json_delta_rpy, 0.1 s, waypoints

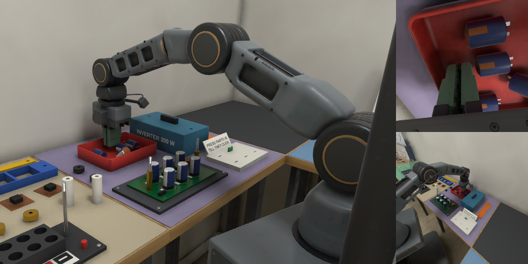R 651 163 33, 0 -1 -100, -95 -30 0, 4. Base. Camera -208 537 378, 75 -58 -32, -59 -80 7

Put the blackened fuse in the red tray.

{"arm": {"position": {"x": 0.2, "y": 0.1, "z": -2.3}, "rotation": {"roll": 0.1, "pitch": -0.1, "yaw": -0.5}, "grip": 0.15}}
